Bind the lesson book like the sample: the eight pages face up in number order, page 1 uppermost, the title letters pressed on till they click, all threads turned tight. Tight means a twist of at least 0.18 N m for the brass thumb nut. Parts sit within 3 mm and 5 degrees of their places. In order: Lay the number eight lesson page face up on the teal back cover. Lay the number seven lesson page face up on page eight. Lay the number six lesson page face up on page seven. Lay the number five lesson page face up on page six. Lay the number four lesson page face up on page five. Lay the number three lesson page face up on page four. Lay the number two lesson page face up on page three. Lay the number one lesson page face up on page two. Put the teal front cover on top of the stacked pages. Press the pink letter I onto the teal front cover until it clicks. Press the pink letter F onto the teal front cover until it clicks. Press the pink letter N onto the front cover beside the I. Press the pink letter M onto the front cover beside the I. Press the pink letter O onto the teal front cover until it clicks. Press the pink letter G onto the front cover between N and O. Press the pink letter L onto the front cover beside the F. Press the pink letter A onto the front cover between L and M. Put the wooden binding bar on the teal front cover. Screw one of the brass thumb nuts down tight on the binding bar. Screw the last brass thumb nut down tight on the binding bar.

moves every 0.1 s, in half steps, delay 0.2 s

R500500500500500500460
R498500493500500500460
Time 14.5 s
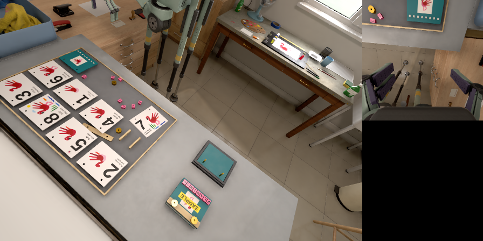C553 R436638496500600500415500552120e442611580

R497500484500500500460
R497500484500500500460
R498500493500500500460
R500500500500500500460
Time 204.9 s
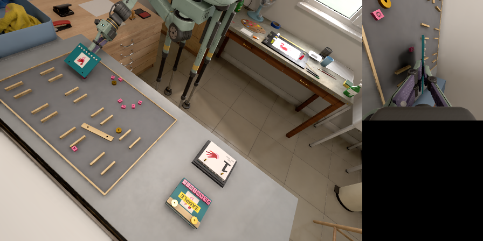C553 R433661447450555433468416456003e477626576

R570500404497500503500
R568498410497500503500
R572500411495500502500e449492386
R577500413
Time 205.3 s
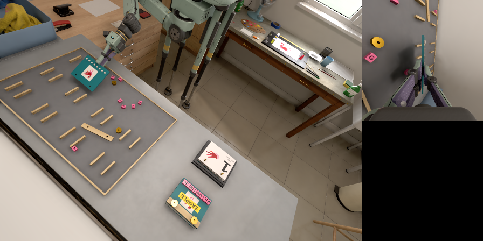C553 R449660424449551431469414459003e463627556

R582500419497500503500
R588498425
R594498433497500503500e488484373
R597498443e500480375
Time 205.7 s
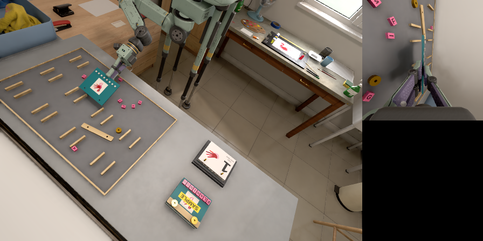C553 R463660409448549430471413461003e455625529

R601500449497500503500e509480374
R606500453e516488370
R608500453495500502500e528488368
R609500456e540488370
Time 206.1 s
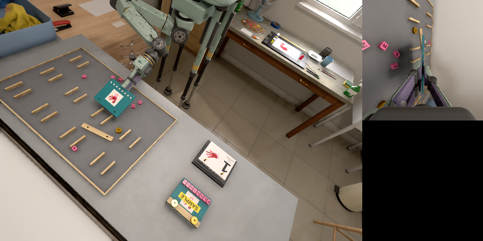C553 R484660396447547429472412462003e456621502

R609500456497500503500e550488371
R608498458e558492378
R608498458497500501500e567496384
R608500458496500501500e575500391
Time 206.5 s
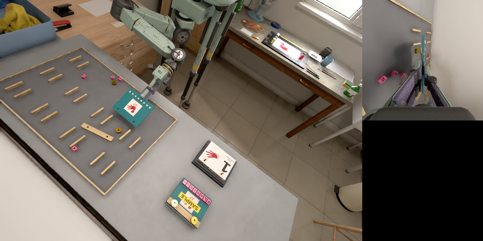C553 R506660387446544429474410465003e465619475

R605500456495500502500e582500400
R606500457497498503500
R609500456497498503500
R609500456e598510422
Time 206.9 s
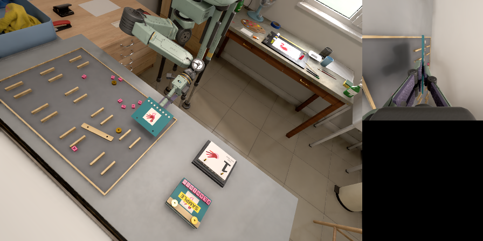C553 R529660377445542428475409467003e482619453

R606498459497500503500e600506433
R608498458e604510439
R606500457496498501500e603512449
R609498456496498501500e607514455
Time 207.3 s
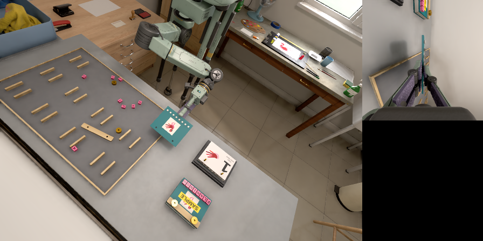C553 R554660367444539427476408469003e503621438

R606498459495498502500e608514464
R606500457495498502500e610514471
R607504455494498504500e616518477
R607508451489498507500e620526483
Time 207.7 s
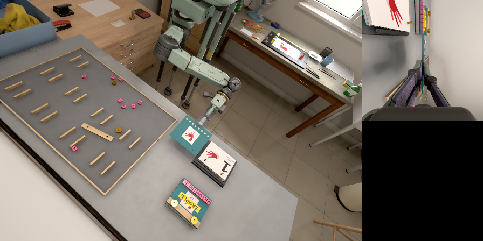C553 R574660359443537426477407471003e526624429

R605516450486498510500e624532491
R595526449480498514500e623542499
R586534450478498515500e618550508
R559544466483496513500
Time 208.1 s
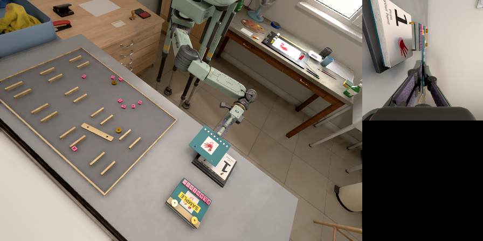C553 R598663347441525424484403480003e552631427

R532544482489496507500
R510530491
R501514496
R498502499499500502500
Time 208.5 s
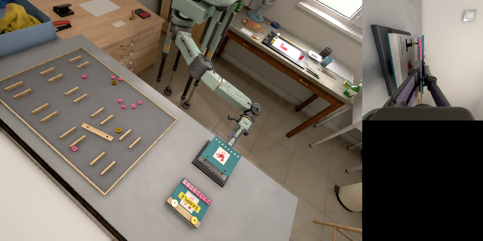C553 R607670342440515421490401489003e564639428

R498500499
hold
hold
R498506499500502500500
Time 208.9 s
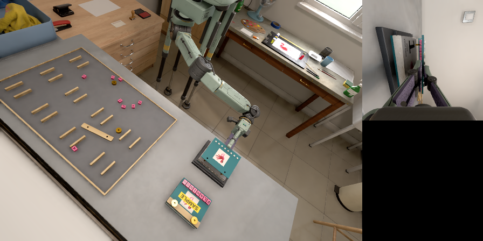C553 R607671342440514421491401489003e564640428

R498512499502502501500
R500514500
R500514500
R500518500
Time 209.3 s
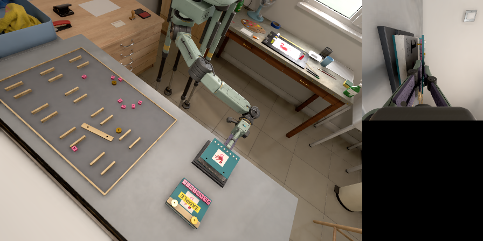C553 R606674342439515422491401488003e565641428

R500522500
R500516500
R500506500
hold
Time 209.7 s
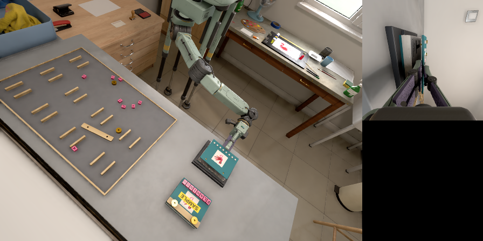C553 R607677342440514422492401489003e565643428

hold
hold
hold
R501500503
hold
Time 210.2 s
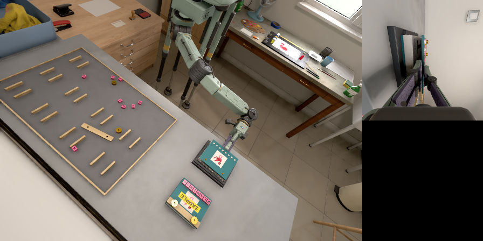C553 R607677342440515422491401488003e565643428

hold
hold
R502498501498500499510
R503498503498500499509
R504500506
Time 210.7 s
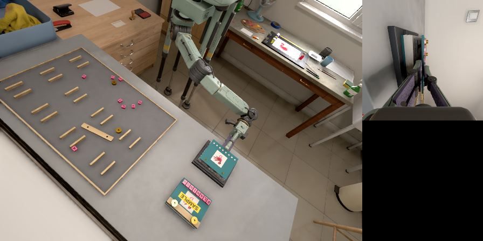C553 R607677342440514422491401489007e565643428

R507500509
R511500512
R510496514
R502476511505500498500
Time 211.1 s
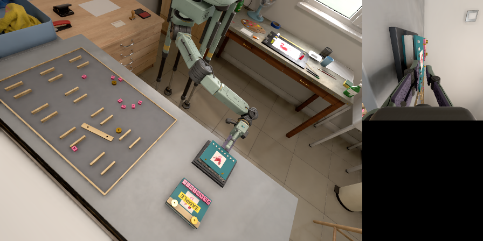C553 R608677344440514422491401489015e566643428

R490456509511500493504e473456497
R469458510526500481500
R452476515537500473508
R445490519544500467500
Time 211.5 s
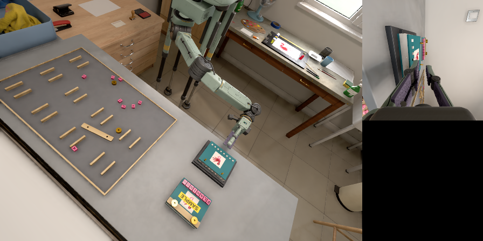C553 R605670347442529424482404477020e560636428

R446496521546500465504
R446498521548500466500
R446498521547500468504e423492501
R446498521548500466500e425498503
